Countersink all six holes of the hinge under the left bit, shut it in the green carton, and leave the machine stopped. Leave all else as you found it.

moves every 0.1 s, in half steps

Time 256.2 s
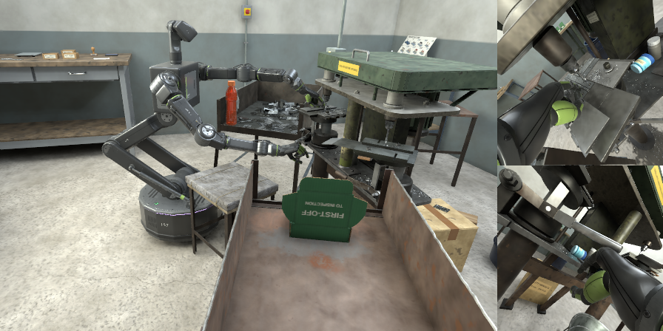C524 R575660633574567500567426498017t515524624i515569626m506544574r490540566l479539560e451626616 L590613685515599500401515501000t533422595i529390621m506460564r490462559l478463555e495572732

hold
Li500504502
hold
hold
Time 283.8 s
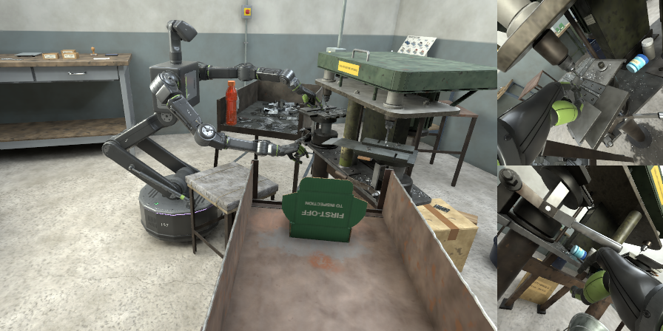C524 R575660632574567499567426498017t515524624i515569626m506544574r490540566l479539560e451626617 L586612683515599500401515502000t533422595i529390621m506460564r490462559l478463555e497571737

hold
hold
hold
hold
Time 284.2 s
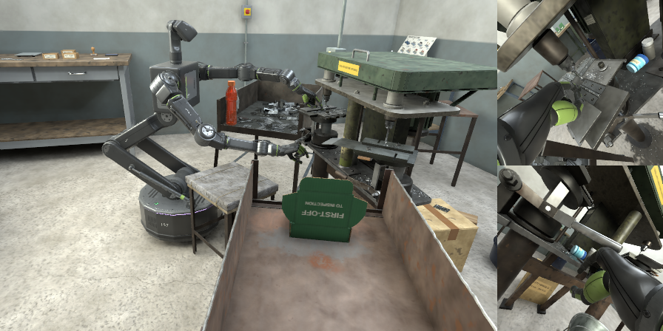C524 R575660632574567499567426498017t515524624i515569626m506544574r490540566l479539560e451626617 L586612683515599500401515502000t533422595i529390621m506460564r490462559l478463555e497571737

hold
hold
hold
hold
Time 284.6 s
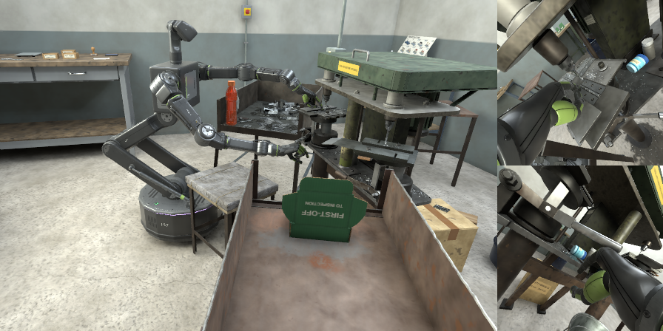C524 R575660632574567499567426498017t515524624i515569626m506544574r490540566l479539560e451626617 L586612683515599500401515502000t533422595i529390621m506460564r490462559l478463555e497571737

Li499504501
hold
hold
Li499505502
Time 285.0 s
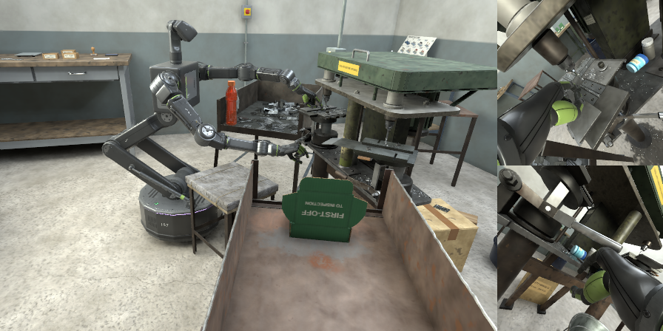C524 R575660632574567499567426498017t515524624i515569626m506544574r490540566l479539560e451626617 L586613683515599500401515502000t533422595i529390621m506460564r490462559l478463555e497571737

hold
hold
Li500505502
hold
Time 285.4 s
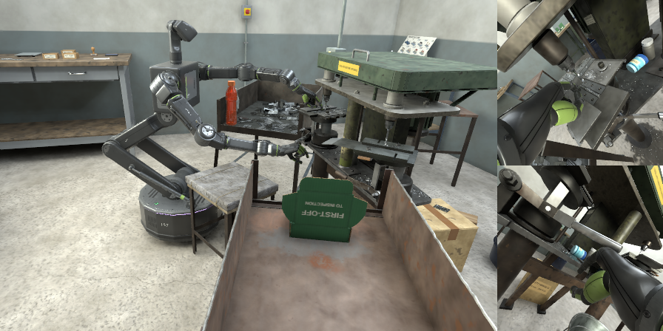C524 R575660632574567499567426498017t515524624i515569626m506544574r490540566l479539560e451626617 L586612683515599500401515502000t533422595i529390621m506460564r490462559l478463555e497571737

hold
hold
hold
hold
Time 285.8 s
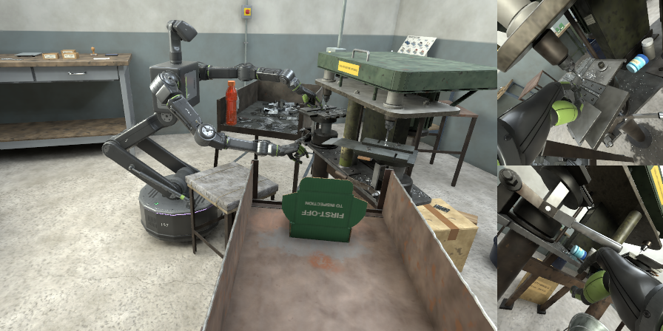C524 R575660632574567499567426498017t515524624i515569626m506544574r490540566l479539560e451626617 L586612683515599500401515502000t533422595i529390621m506460564r490462559l478463555e497571737

hold
hold
hold
hold
